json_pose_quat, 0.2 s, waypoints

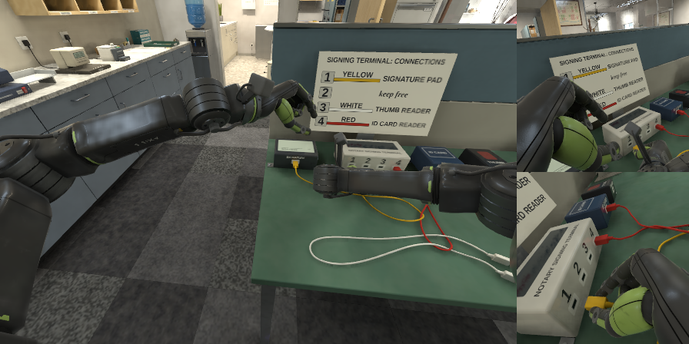R 645 -253 37, 83 -13 -55, -15 -99 1, 2, tips 15 35 124, 16 60 125, 7 45 63, -10 43 57, -22 42 51. L 525 -63 261, 17 -71 -68, -80 31 -52, 16, tips 15 -26 124, 15 -69 126, 6 -44 74, -10 -40 66, -22 -39 59. Base. Head 5 39. Camera 108 8 453, 77 7 -63, 9 -100 0
{"right": {"position": [0.645, -0.253, 0.037], "rotation": [0.041, 0.877, -0.065, 0.474], "gripper": 0.002, "thumb": [0.015, 0.035, 0.124], "index": [0.016, 0.060, 0.125], "middle": [0.007, 0.045, 0.063], "ring": [-0.010, 0.043, 0.057], "little": [-0.022, 0.042, 0.051]}, "left": {"position": [0.525, -0.063, 0.261], "rotation": [0.108, 0.445, -0.801, 0.386], "gripper": 0.016, "thumb": [0.015, -0.026, 0.124], "index": [0.015, -0.069, 0.126], "middle": [0.006, -0.044, 0.074], "ring": [-0.010, -0.040, 0.066], "little": [-0.022, -0.039, 0.059]}, "base": [0.000, 0.000, 0.000], "head": [0.093, 0.681]}

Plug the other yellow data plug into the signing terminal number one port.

{"right": {"position": [0.648, -0.255, 0.036], "rotation": [0.034, 0.894, -0.039, 0.444], "gripper": 0.000, "thumb": [0.015, 0.043, 0.122], "index": [0.017, 0.051, 0.123], "middle": [0.007, 0.045, 0.064]}, "left": {"gripper": 0.015, "thumb": [0.015, -0.025, 0.124], "index": [0.015, -0.068, 0.126], "middle": [0.007, -0.043, 0.074], "little": [-0.022, -0.040, 0.059]}, "head": [0.092, 0.681]}
